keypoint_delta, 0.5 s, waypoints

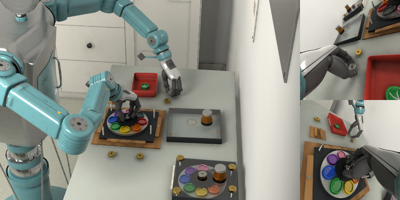R -93 1097 1488, 1 100 0, 79 -1 62, 22, tips 14 28 125, 24 64 126, 6 65 125. L 77 1135 1704, 0 100 0, -63 0 78, 22, tips 15 -28 125, 24 -65 126, 7 -65 125. Base. Camera 1150, 0 57 82, 100 1 0

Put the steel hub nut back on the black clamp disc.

R500501500490500493510500507t500493500i500508500m500507500 L500501500511500488490500514t501493498i499505499m500504499 B500500500
